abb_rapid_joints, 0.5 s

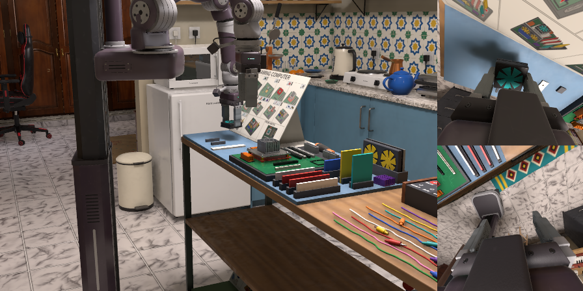R joints 39 -1 54 100 0 27 -39, 291 -378 296, 0 0 -100, 0 -100 0, 94. L joints 33 54 39 78 -2 8 -1, 366 389 84, 1 1 -100, 51 -86 -1, 62. Torso joints 915. Base. Camera 39 -1748 512, 12 96 -24, 99 -13 -1
T_ROB_R: MoveAbsJ [39.4,-1.0,53.9,100.2,-0.1,26.9,-39.3], vmax, fine, tool0;
T_ROB_R: g_MoveTo 94.0;
T_ROB_L: MoveAbsJ [33.0,53.9,38.9,78.2,-1.8,8.3,-0.8], vmax, fine, tool0;
T_ROB_L: g_MoveTo 61.7;
Set_torso [915.4];
Set_base [0.0,0.0,0.0];

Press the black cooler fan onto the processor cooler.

T_ROB_R: MoveAbsJ [39.5,-1.0,53.9,100.2,0.0,27.0,-39.5], vmax, fine, tool0;
T_ROB_L: MoveAbsJ [14.6,48.0,40.9,86.5,-3.3,3.9,41.2], vmax, fine, tool0;
T_ROB_L: g_MoveTo 51.7;
Set_base [-0.1,0.1,0.0];
